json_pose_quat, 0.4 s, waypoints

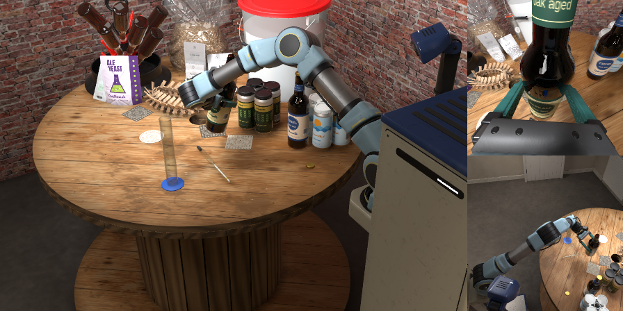R 270 -832 208, -68 -53 -51, -47 85 -26, 73. Camera 1017 716 1136, -37 -74 -56, -88 47 -4
{"arm": {"position": [0.270, -0.832, 0.208], "rotation": [0.438, 0.156, -0.855, 0.229], "gripper": 0.073}}

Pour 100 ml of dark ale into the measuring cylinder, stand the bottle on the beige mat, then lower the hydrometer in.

{"arm": {"position": [0.347, -0.857, 0.252], "rotation": [0.390, 0.140, -0.862, 0.293], "gripper": 0.063}}
